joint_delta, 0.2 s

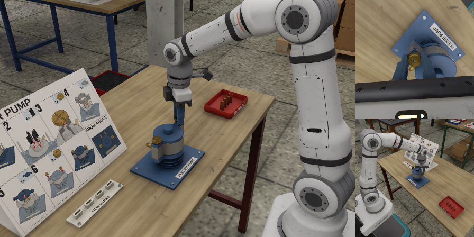R joints 16 13 110 0 57 122, 502 -126 134, 0 0 -100, -66 75 0, 23. Torso joints 414. Camera 113 694 725, 36 -76 -55, -90 -44 0

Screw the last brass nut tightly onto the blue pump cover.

R500500499500501566477
